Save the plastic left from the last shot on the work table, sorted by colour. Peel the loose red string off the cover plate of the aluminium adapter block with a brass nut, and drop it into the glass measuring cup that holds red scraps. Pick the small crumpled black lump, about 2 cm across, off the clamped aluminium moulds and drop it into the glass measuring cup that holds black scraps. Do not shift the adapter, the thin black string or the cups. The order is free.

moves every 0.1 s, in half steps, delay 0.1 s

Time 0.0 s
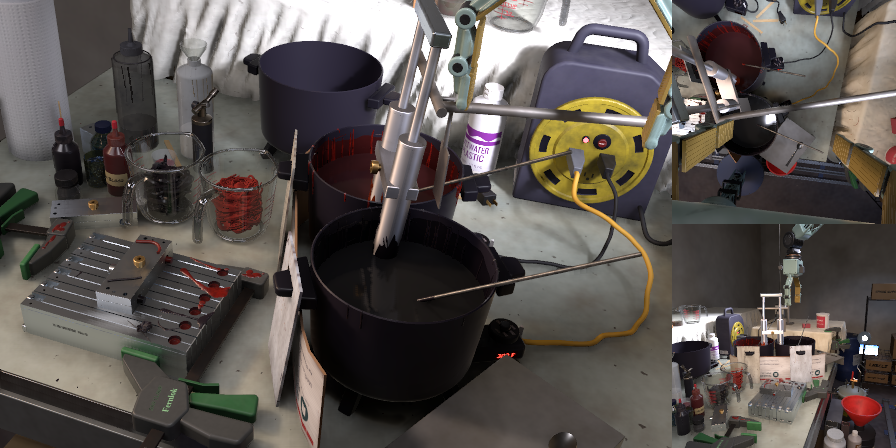C535 R563586423500600500595500469176e490452344

hold
R494498483
R485494457
R466492435500502500500
R444492424500504500460
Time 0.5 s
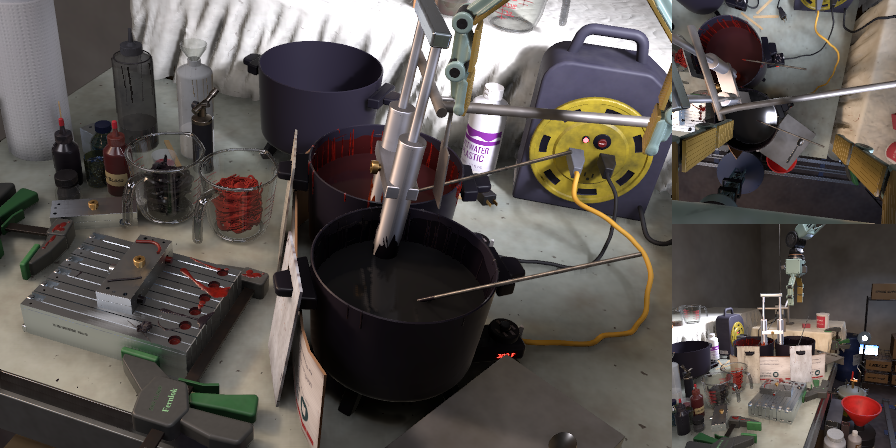C535 R558585413500600500595500468173e487447338

R420500431500514500460
R403506446499528502460
R393514470497536501460
R391520486497538503460
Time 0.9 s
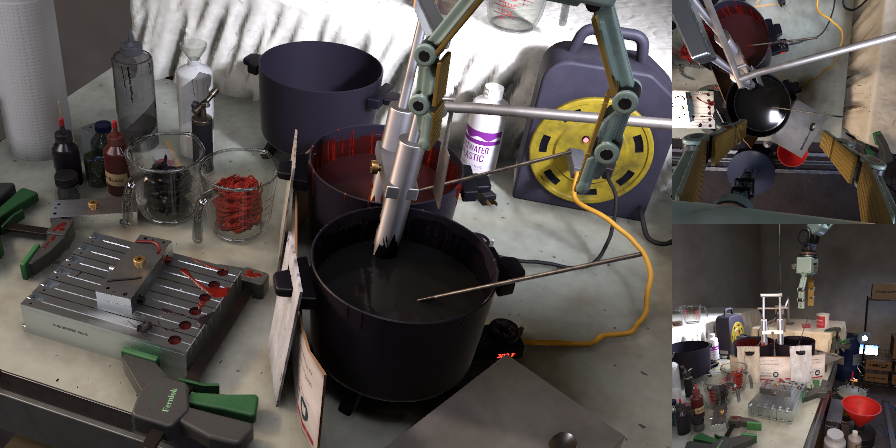C535 R542587404501600502588500453125e475437329

R390522501497538503460
R392526512499540504460
R391526519499540504460
R393528519499538504460
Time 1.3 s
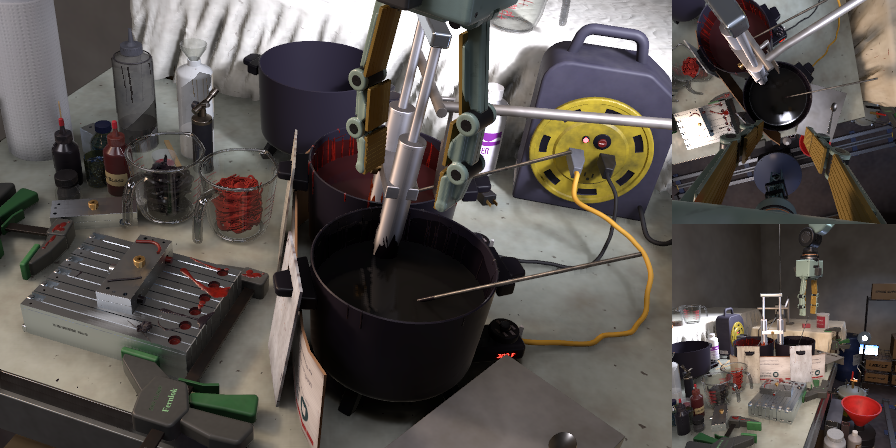C535 R516592405502600500569499427060e464433329

R394530522499538504469
R393532524500538504500
R394536522500540504500
R397544521500540504500
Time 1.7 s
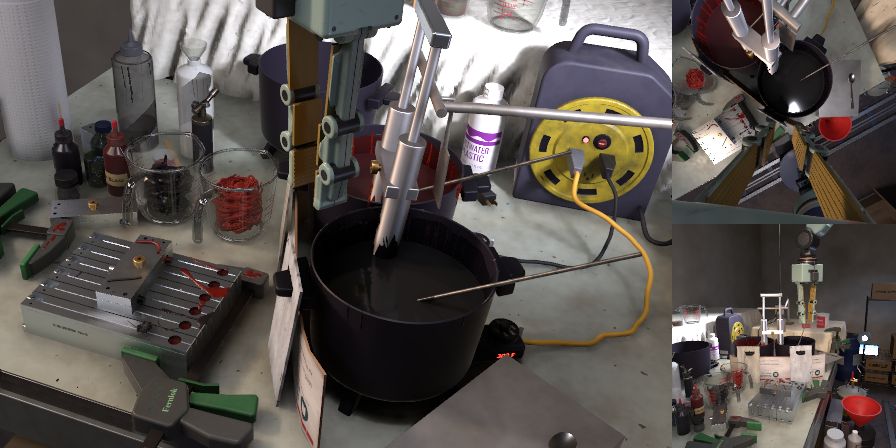C535 R495599409502600499546499411036e455433333

R401552521500538504500
R405558522503538503500
R410566520503538503500
R415574518502540505500
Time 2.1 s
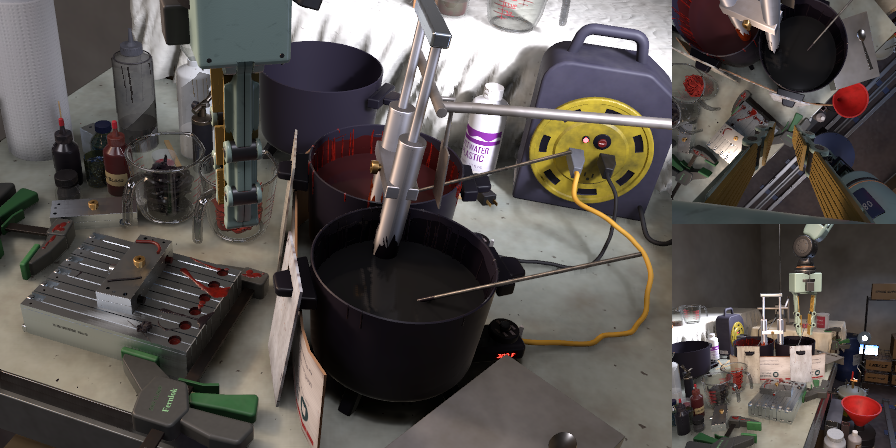C535 R475612413502600500520499402036e449435342

R423580519502540505500
R429584517501538503500
R433592516501538503500
R441596513503538503500
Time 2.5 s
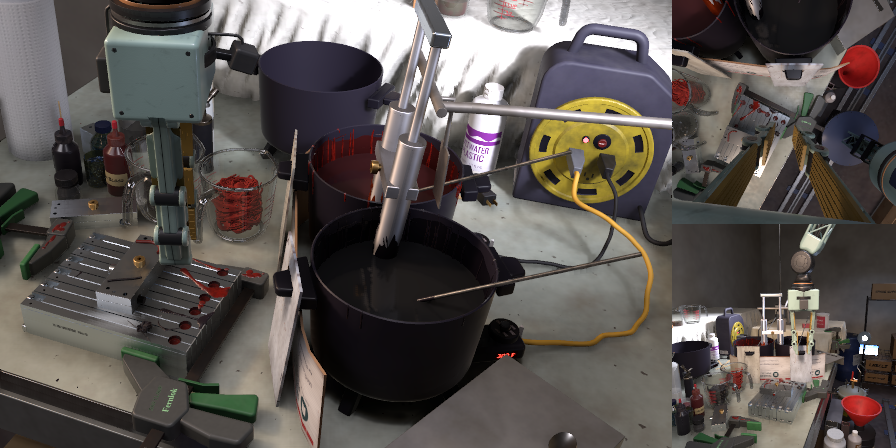C535 R461630416501600499492499400036e445443356

R456584508503534503500
R467564506503526503500
R481540503501516503500
R493516501
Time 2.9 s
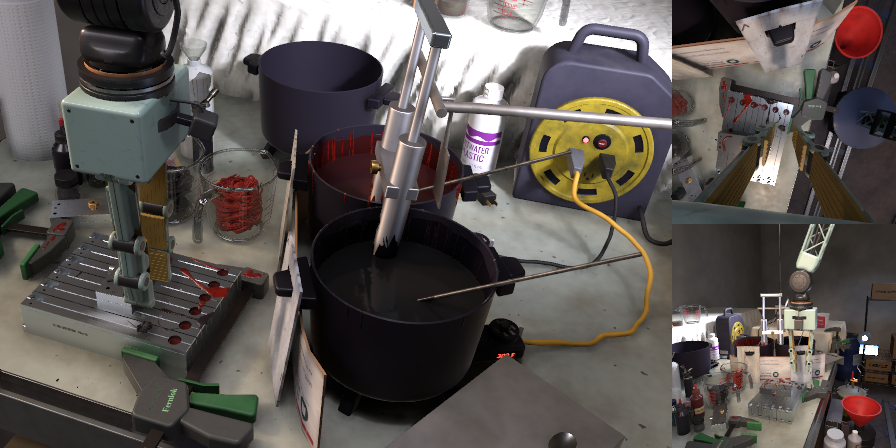C535 R455641416501600499476499403036e443451367

hold
hold
R499504502
R492524503
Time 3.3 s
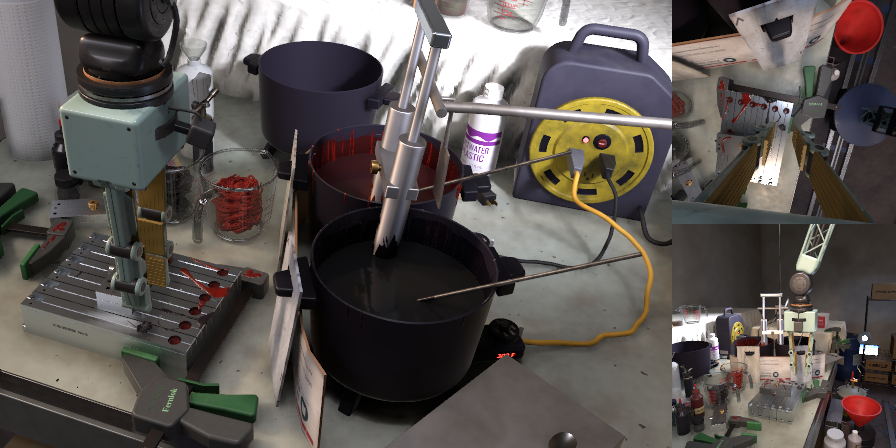C535 R455642417500600500476500403036e443451367

R487546506
R489560506
R494558504
R497544501
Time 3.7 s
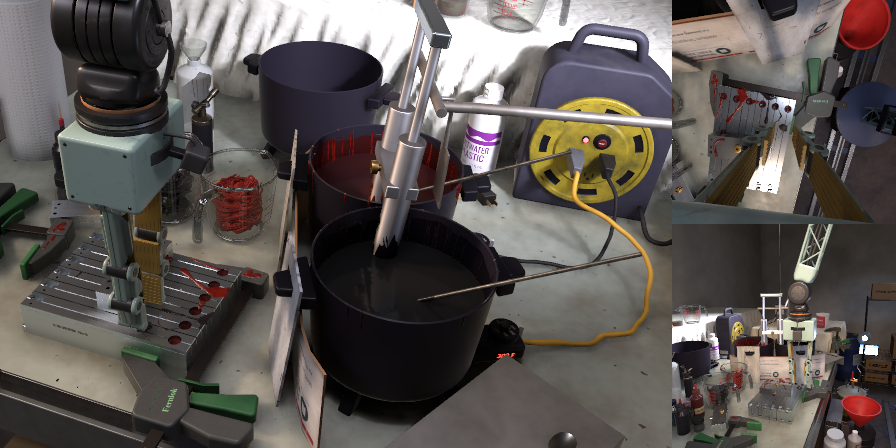C535 R453653418500600499476499403036e444458376

R500528500
R500512500
hold
R500500500
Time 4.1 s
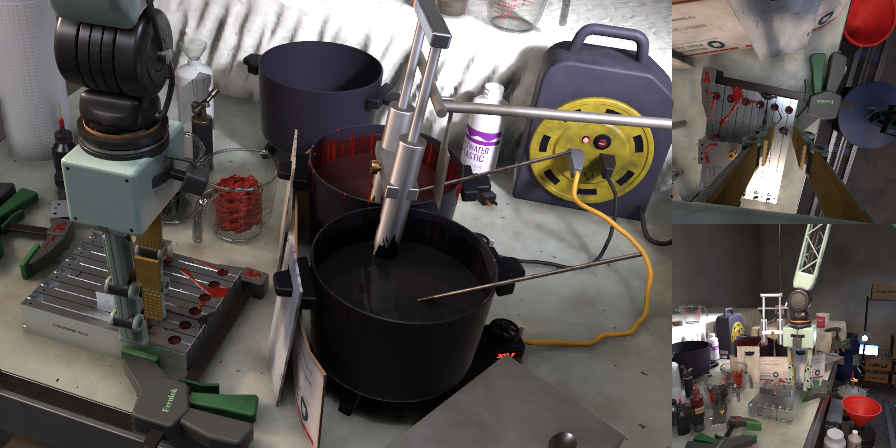C535 R453657418500600500476500403036e444461379

R501498498500500500474
R500500500
hold
hold
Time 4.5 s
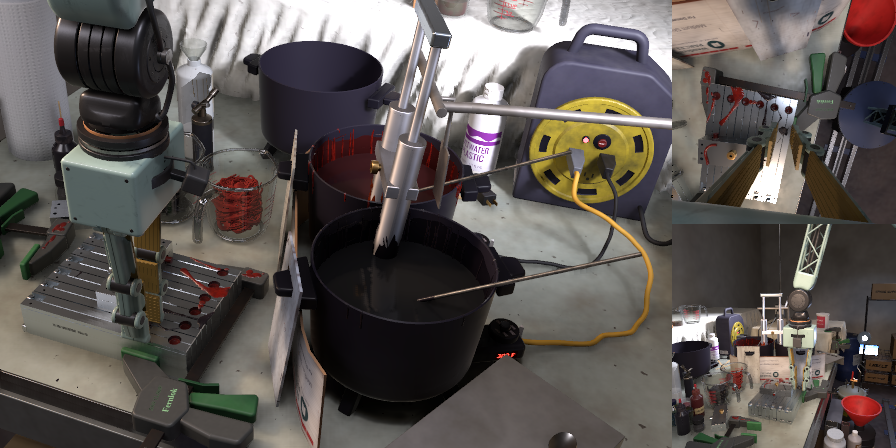C535 R453656418500600500476499403019e444461379

hold
hold
R500498500
R500484500
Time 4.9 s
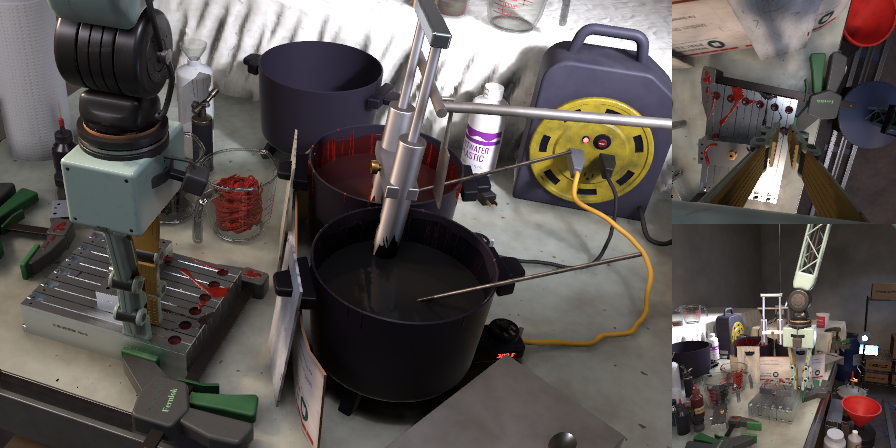C535 R453656418500600499476499403017e444461379

R500464500
R500440500
R500426500500500500500
R499424508
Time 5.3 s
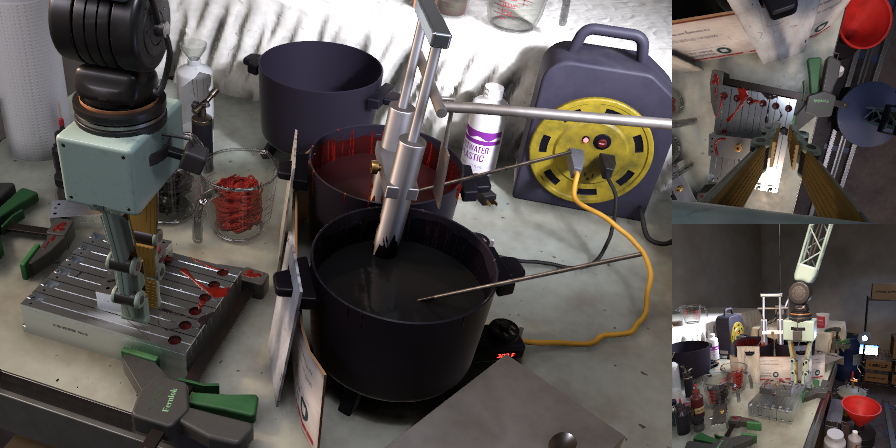C535 R453645418500600500476500403017e443453370

R500432517
R498456525
R498480527
R498498521
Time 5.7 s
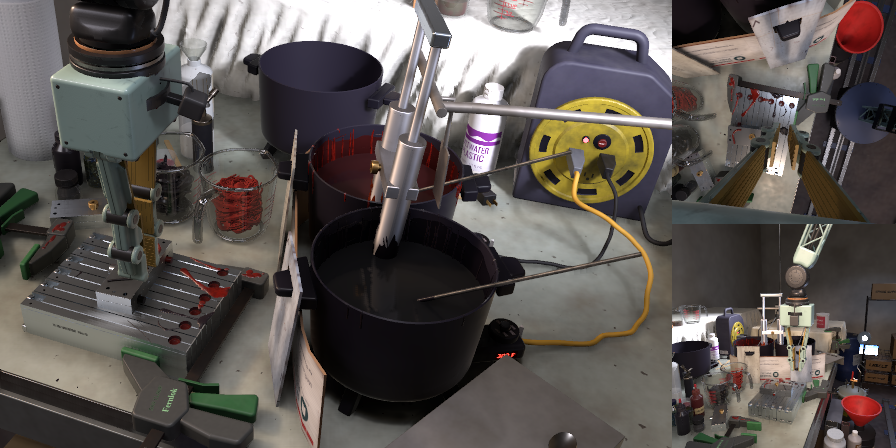C535 R452635422500600500476500403017e440449365

hold
hold
hold
R498498527
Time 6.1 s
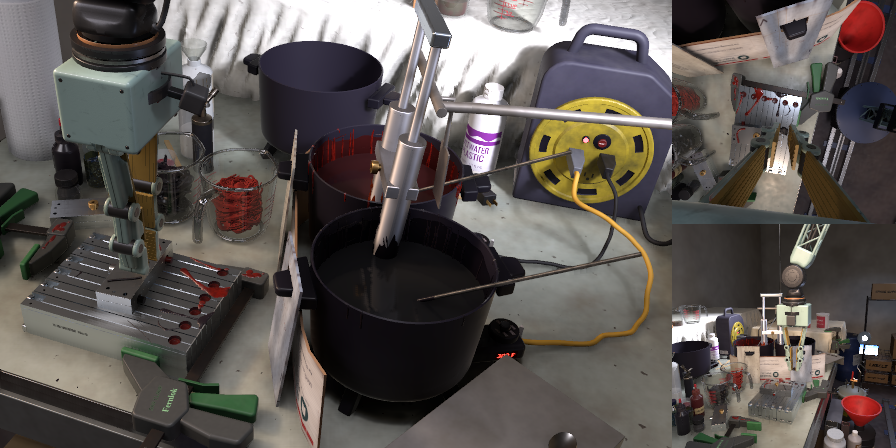C535 R452635423500600500476500403017e440449365

R494498558
R493500588
R491502604
R489500612
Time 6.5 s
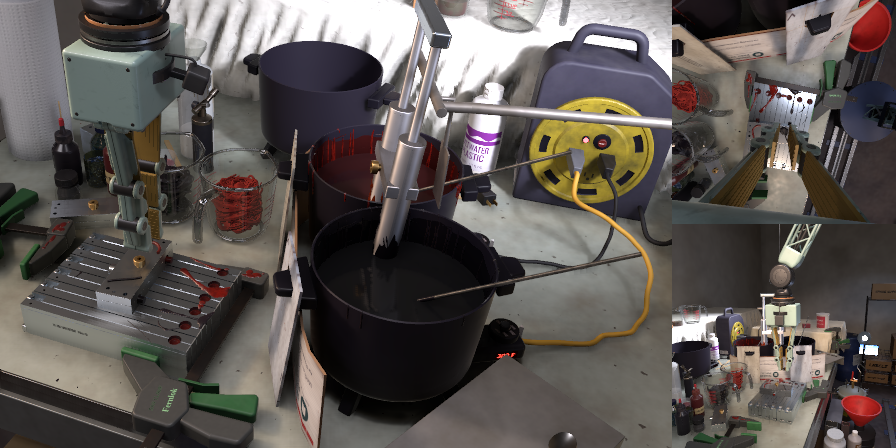C535 R451635439500600498476498403017e439455373

R491500615
R491500615
R489502614
R489502614
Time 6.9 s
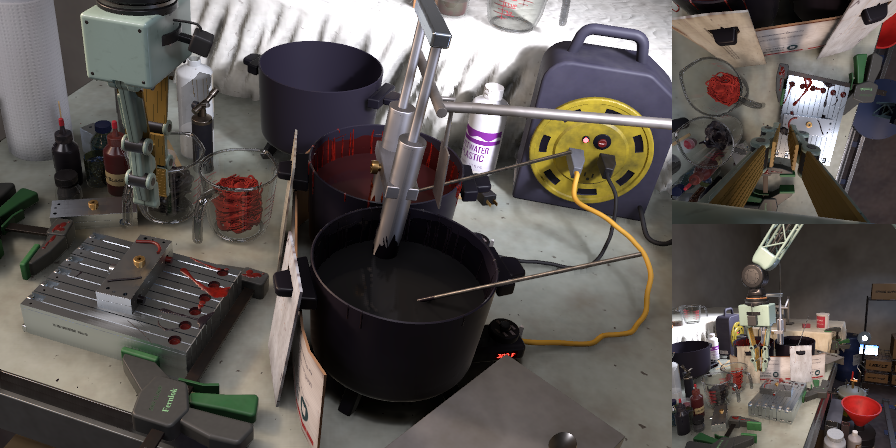C535 R448635462500600497476498403017e437465384

R491500613
R491500613
R489504612
R490518606
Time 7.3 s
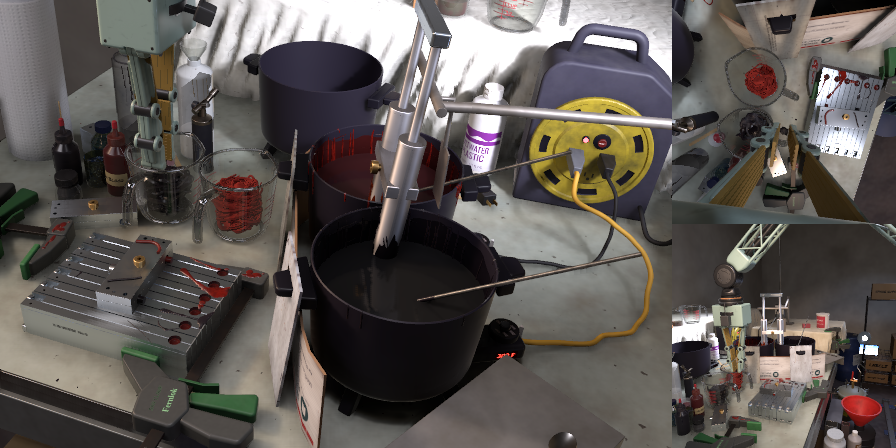C535 R446635488500600497476497403017e435478395

R493534592
R496546559
R498544527
R500526506
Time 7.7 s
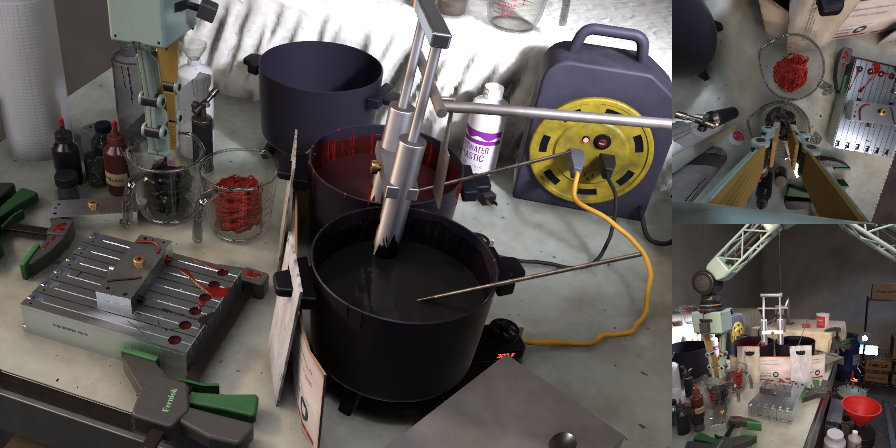C535 R445643499500600499476499403017e435491404

hold
R501500498
hold
hold
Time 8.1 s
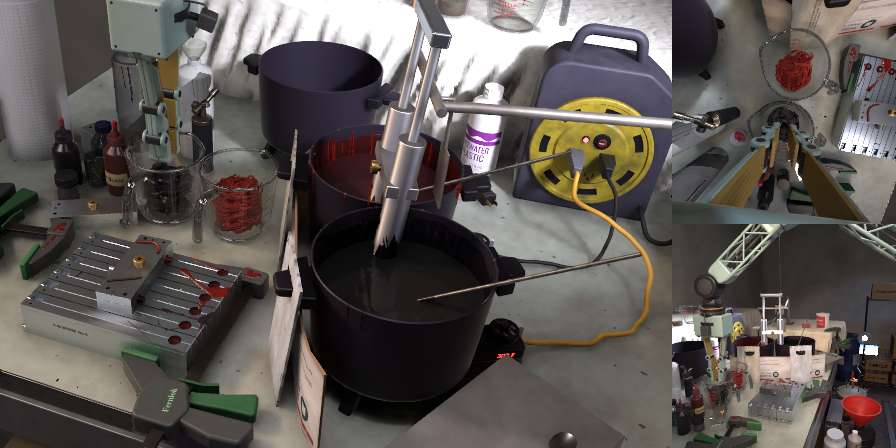C535 R445644499500600500476500403017e435490404

hold
R500500500500500500513
hold
hold
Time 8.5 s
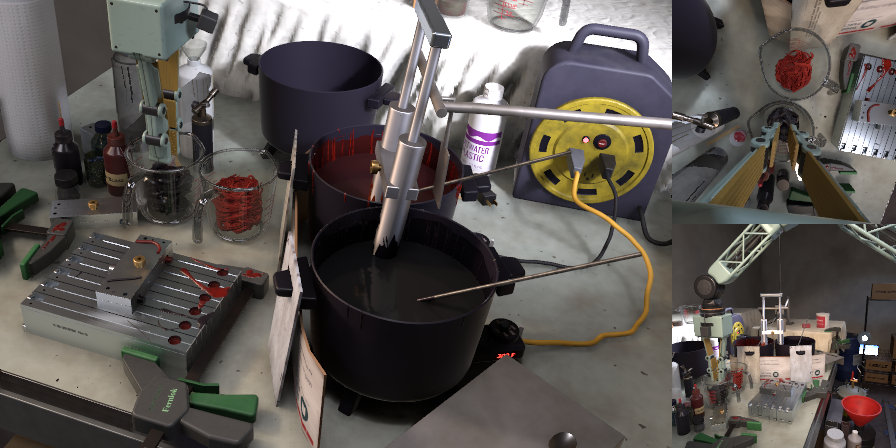C535 R445644499500600500476500403028e435490404

hold
R501488498
R500464494
R502452473
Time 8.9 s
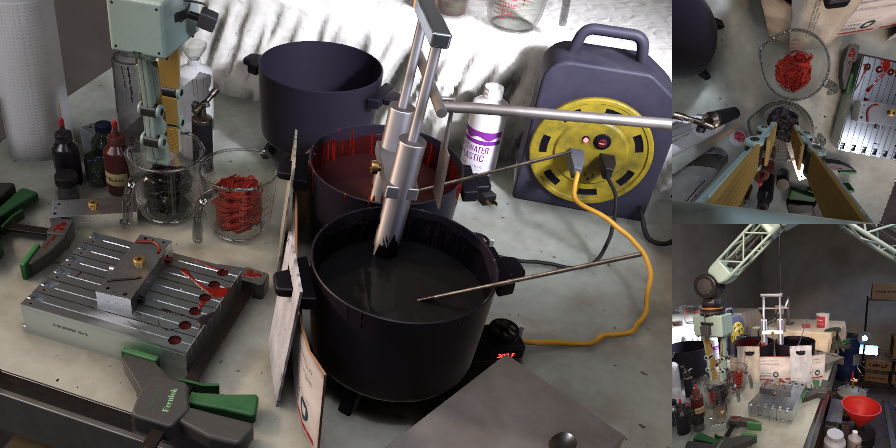C535 R445639498500600500476500403030e435488403

R507460440
R512478412500502500494
R513492398
R512500395
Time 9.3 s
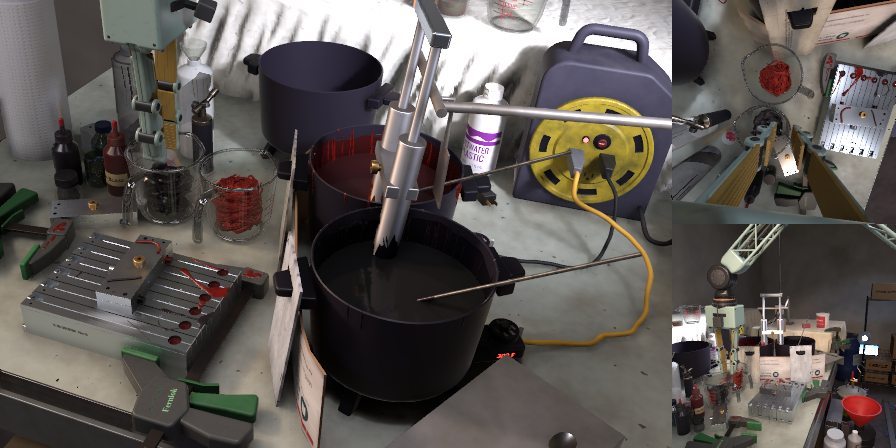C535 R447635483500600502475502403025e436474392

R512504395496502500500
R510504394496504500500
R511506399
R509504413496502500500
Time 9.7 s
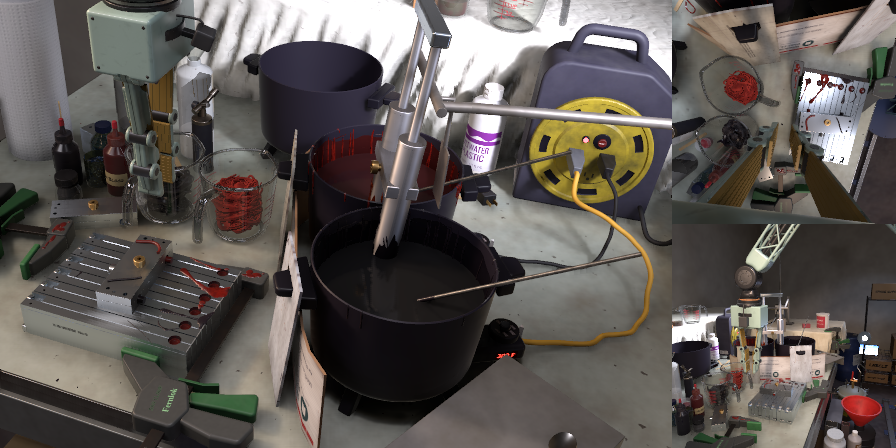C535 R449636461500600502473502404024e438463382

R508504432
R506502459
hold
R501500498
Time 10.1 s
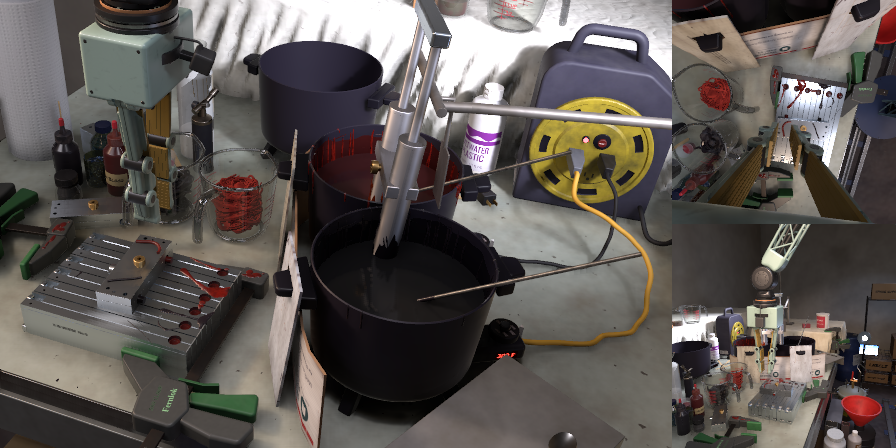C535 R451637451500600501473501404024e439460378

hold
hold
R490522504500494500493
R480544507500490500500
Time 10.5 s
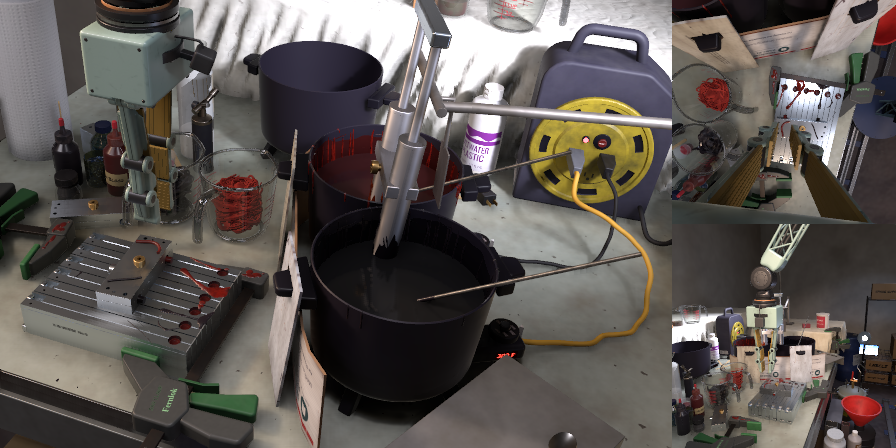C535 R450638451500600500474500403024e439461379

R478560506500490500500
R486556503500494500500
R495544502
R499530502
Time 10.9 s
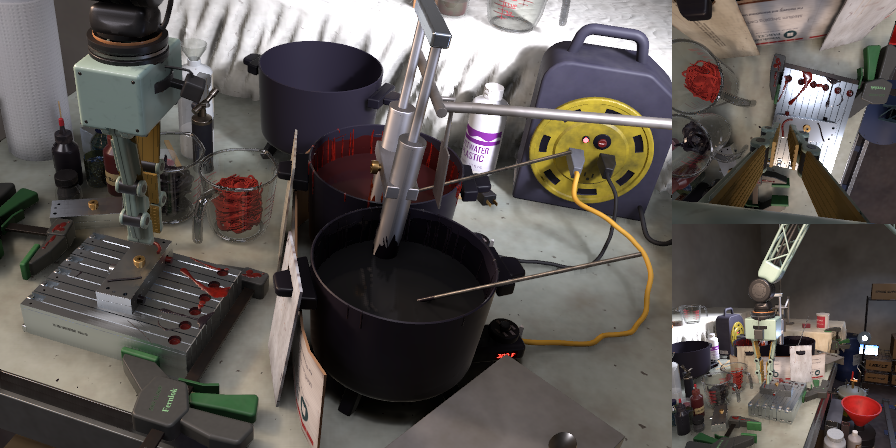C535 R447649452500600500479500402017e437468386

R500512500
hold
hold
R500502500500500500491
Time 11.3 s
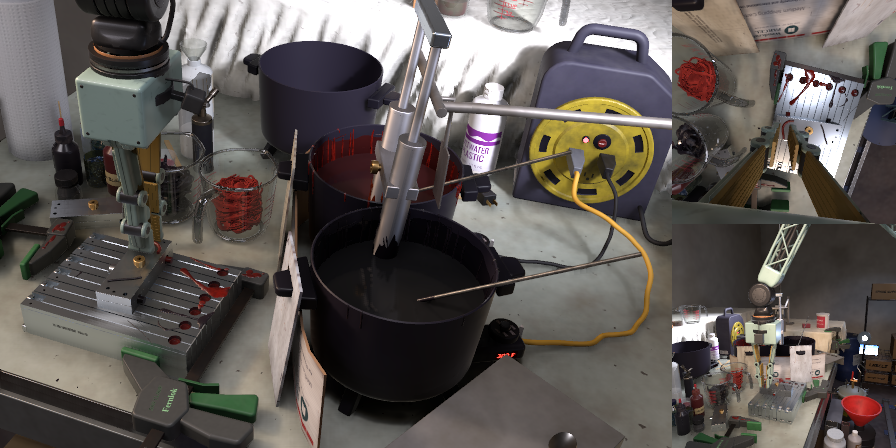C535 R447651453500600500479500402017e438469387

R500502500500500500483
hold
hold
hold
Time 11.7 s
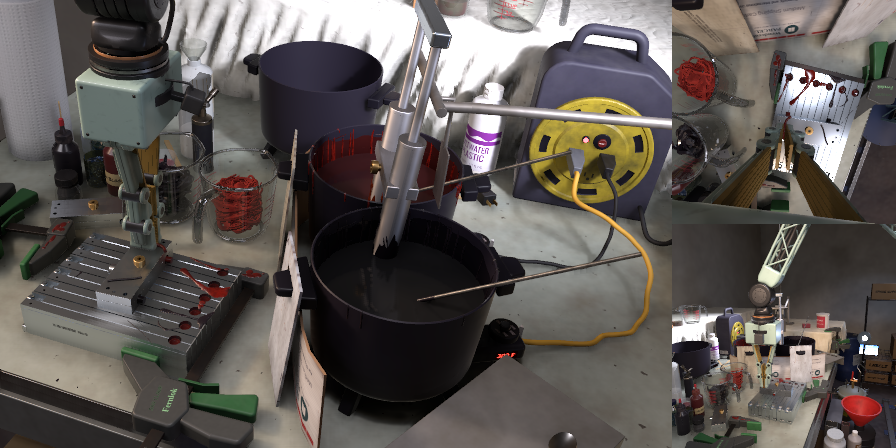C535 R447651453500600500479500402004e438469387

hold
R500498500
R500486500
R500470500
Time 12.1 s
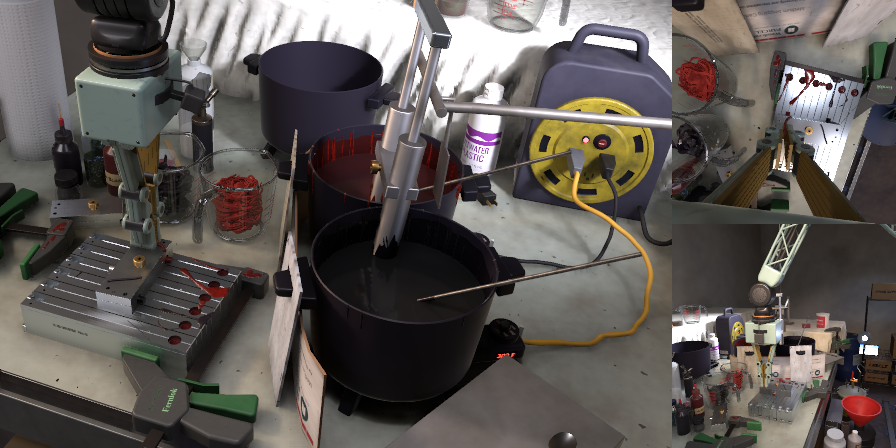C535 R447649453500600500479500402003e438468387

R502442501
R506426507
R514440519
R520464530
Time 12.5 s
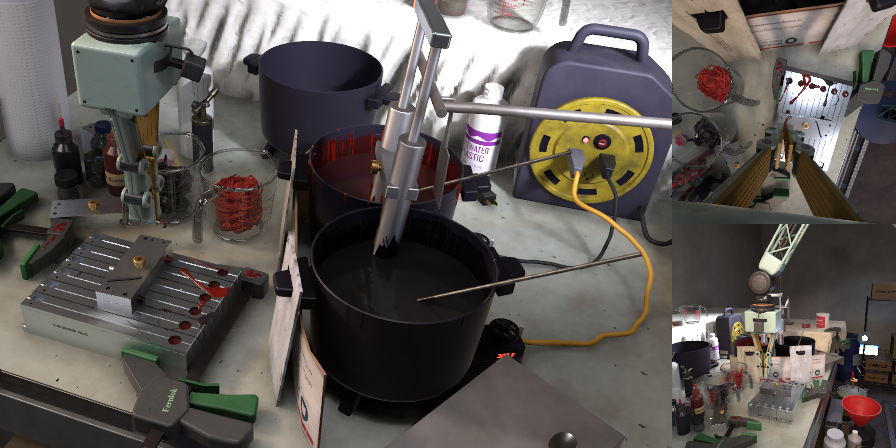C535 R448637454500600501479501402003e437461380

R516490524
hold
hold
hold
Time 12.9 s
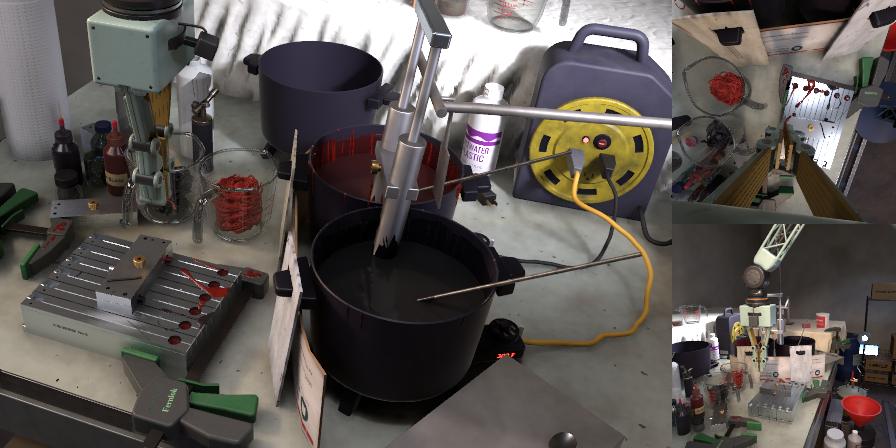C535 R450636457500600500479500402003e438462381

hold
hold
hold
R515500521
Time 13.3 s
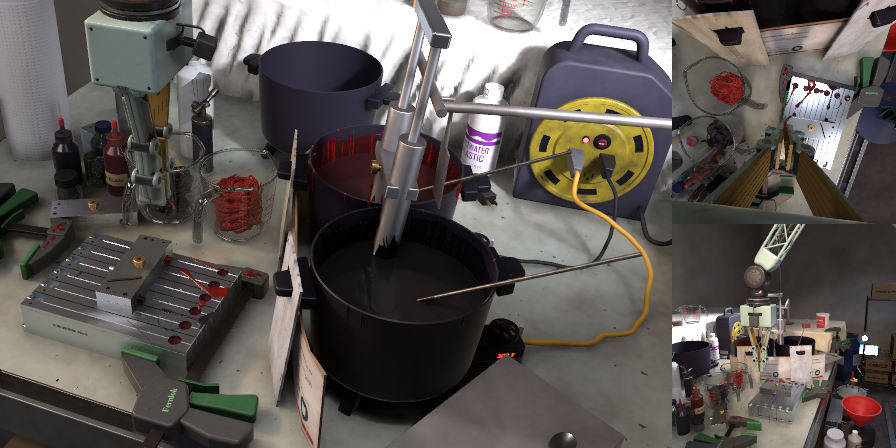C535 R450635457500600500479500402003e438462381

R531502545
R550502570
R557500583
R563498590
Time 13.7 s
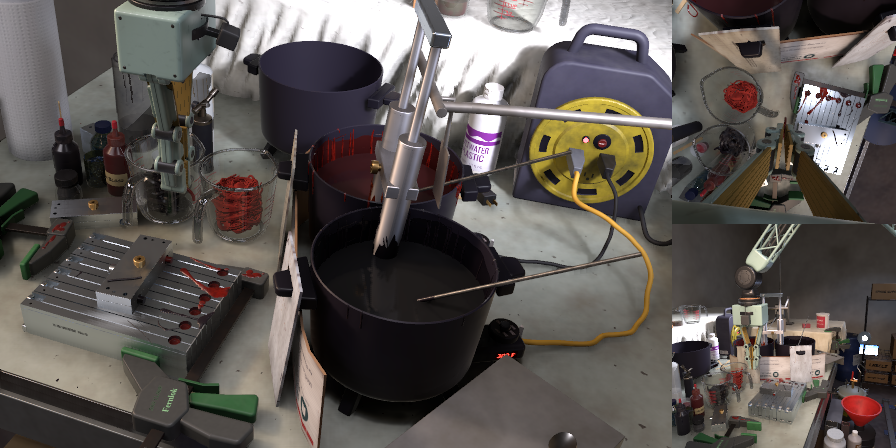C535 R459635470499600499479499402003e443469387

R563502590
R560512587
R553524577
R536534551
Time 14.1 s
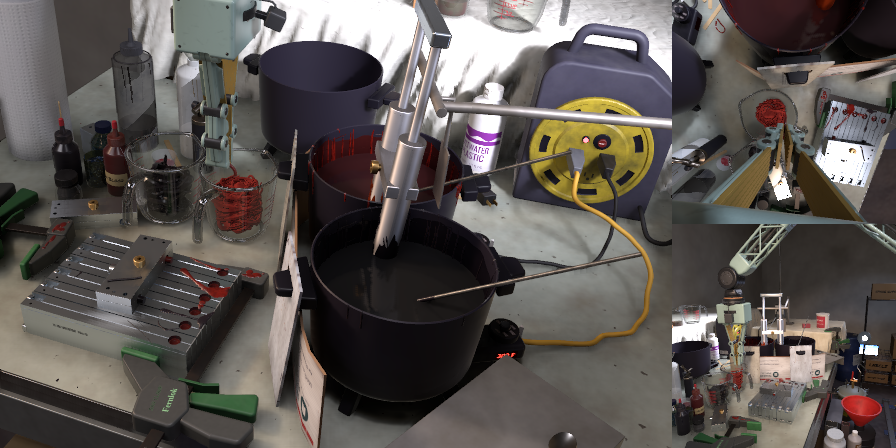C535 R471637487499600498479498402003e450483396

R516536524
R504526506
hold
hold
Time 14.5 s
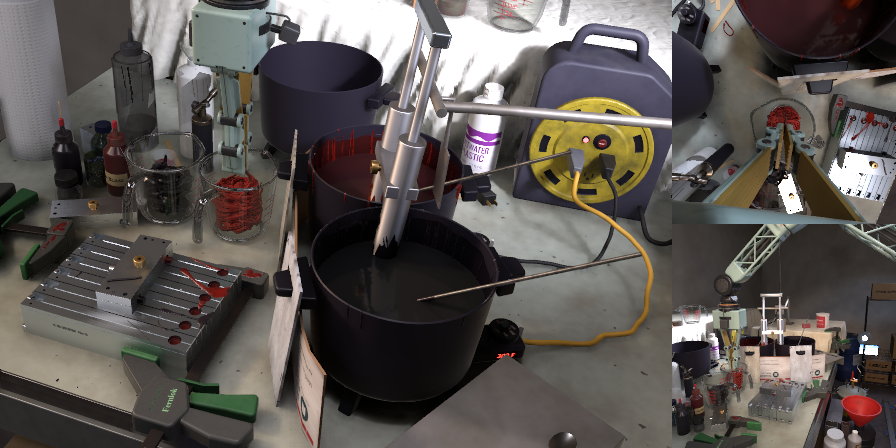C535 R473643490500600500479500402003e451487399

hold
hold
R500500500500500500540
hold
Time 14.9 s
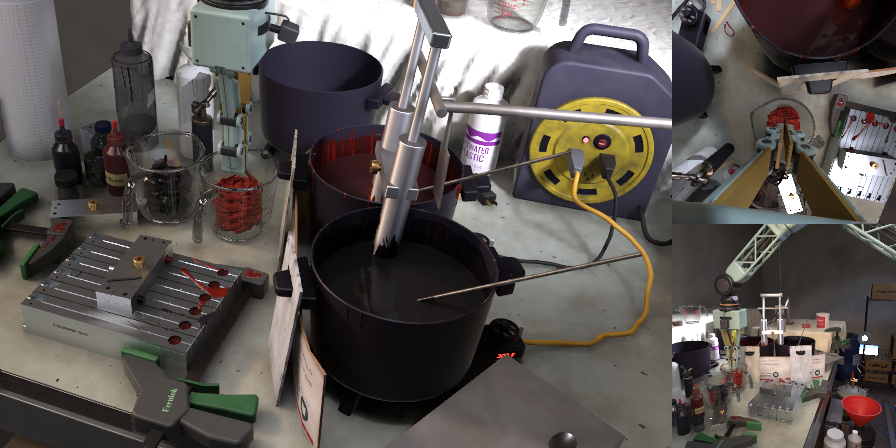C535 R473643490500600500479500402003e451487399

hold
hold
hold
hold
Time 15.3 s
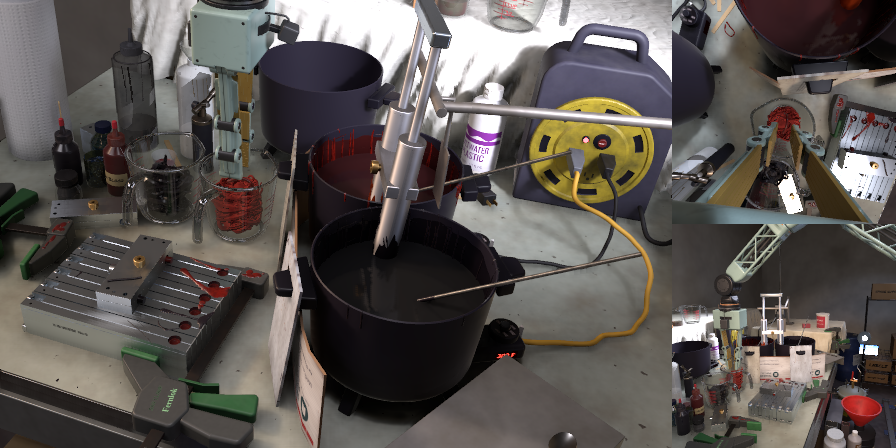C535 R473642490500600500479500402041e451486399

hold
hold
R500496500
R500474500
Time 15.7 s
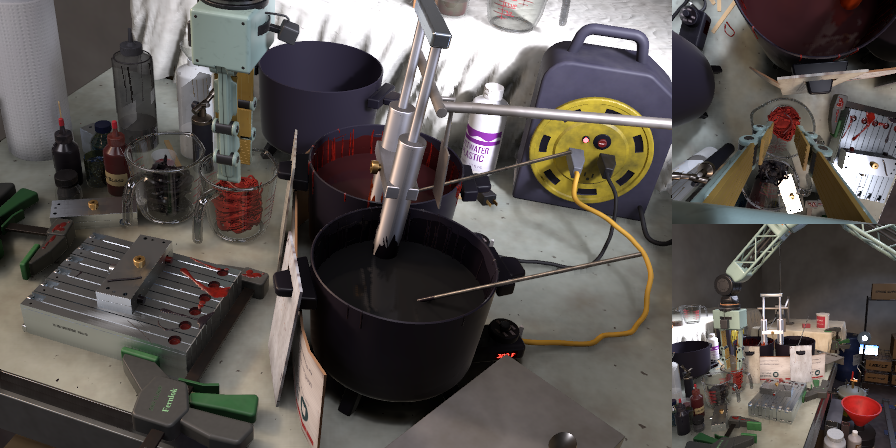C535 R473642490500600500479500402044e451486399

R498448499
R499418497
R499404493
R498396484
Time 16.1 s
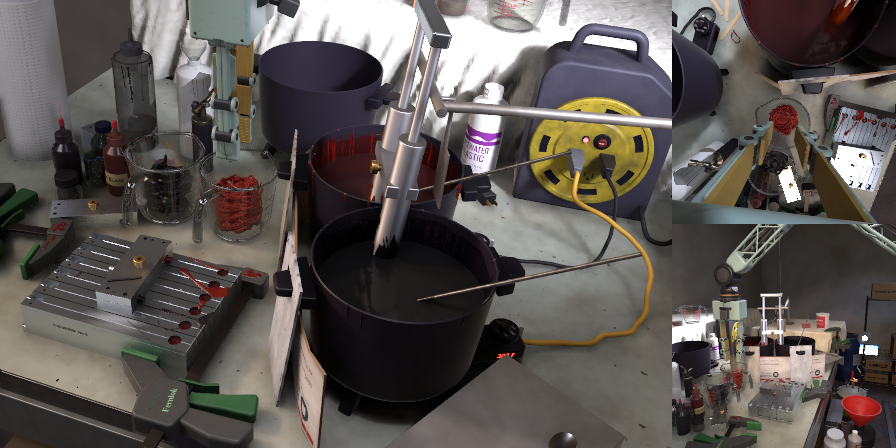C535 R473628490500600501479501402044e450478393

R494402476
R494424478
R494448483
R497476490
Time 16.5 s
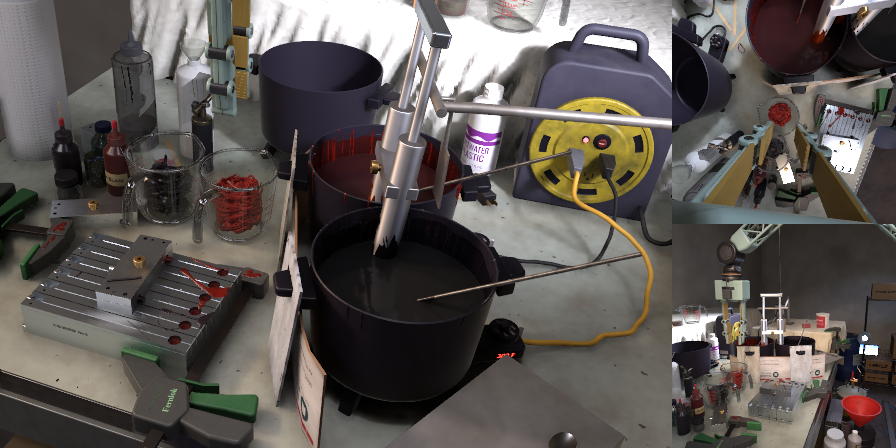C535 R472611486500600502479502402044e448468385

hold
R500500500
hold
hold
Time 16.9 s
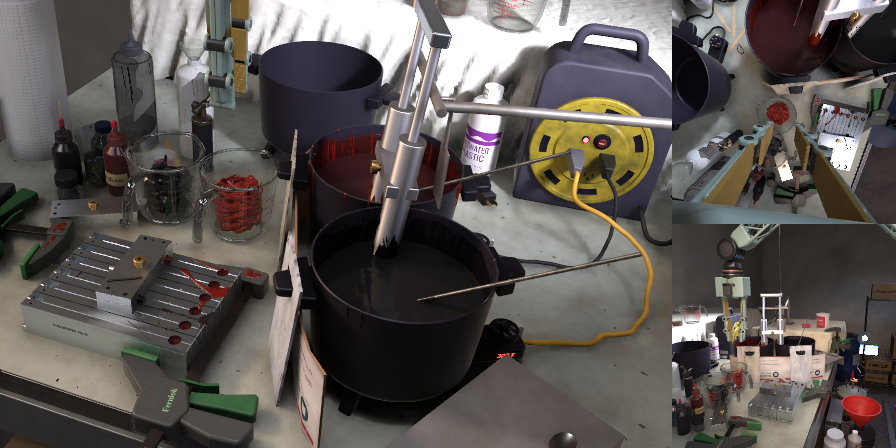C535 R471610485500600501479501402044e448468384

hold
hold
hold
hold
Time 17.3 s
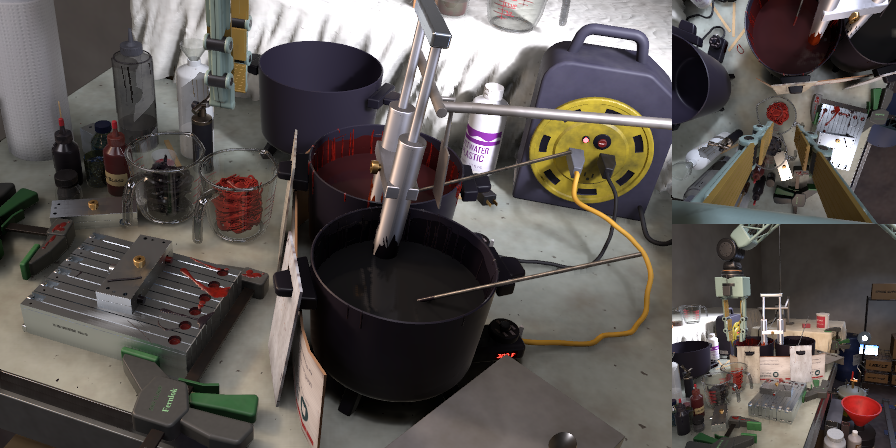C535 R472610485500600500479500402044e448468385

hold
hold
hold
hold
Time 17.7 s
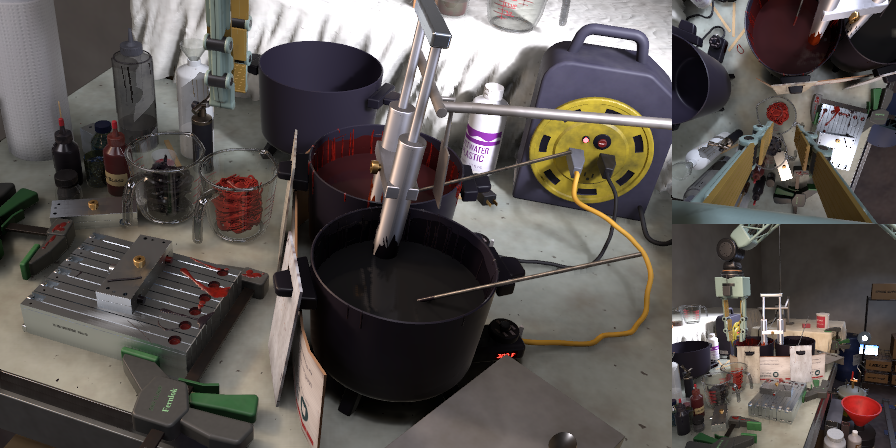C535 R472610485500600500479500402044e448468385

hold
hold
hold
hold
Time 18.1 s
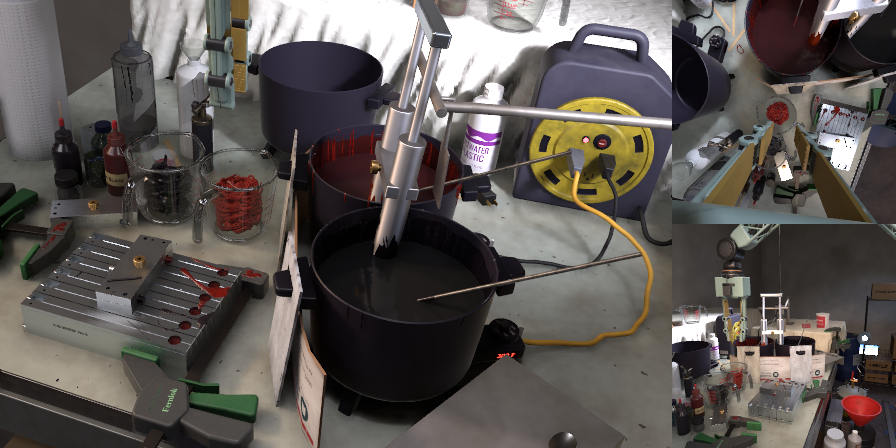C535 R471610485500600500479500402044e448468385

done
